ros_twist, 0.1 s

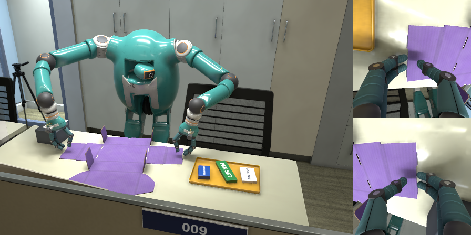R 545 -263 32, -2 26 -97, 9 -96 -26, 20, tips 0 -19 145, 12 18 147, -12 18 146. L 494 292 32, 3 -25 -97, 10 -96 26, 19, tips 0 19 145, 12 -18 146, -12 -18 147. Base. Camera 1747 442 762, -90 -13 -41, -15 99 2

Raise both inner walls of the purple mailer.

right_twist: {linear: {x: -0.005, y: 0.013, z: -0.061}, angular: {x: 0.00, y: 0.00, z: 0.00}}
right_gripper: {position: 0.020}
right_thumb: {thumb_x: 0.000, thumb_y: 0.000, thumb_z: 0.000}
right_index: {index_x: 0.000, index_y: 0.000, index_z: 0.000}
right_middle: {middle_x: 0.000, middle_y: 0.000, middle_z: 0.000}
left_twist: {linear: {x: -0.001, y: -0.007, z: -0.058}, angular: {x: 0.00, y: 0.00, z: 0.00}}
left_gripper: {position: 0.020}
left_thumb: {thumb_x: 0.000, thumb_y: 0.000, thumb_z: 0.000}
left_index: {index_x: 0.000, index_y: 0.000, index_z: 0.000}
left_middle: {middle_x: 0.000, middle_y: 0.000, middle_z: 0.000}
cmd_vel: {linear: {x: 0.000, y: 0.000}, angular: {z: 0.00}}
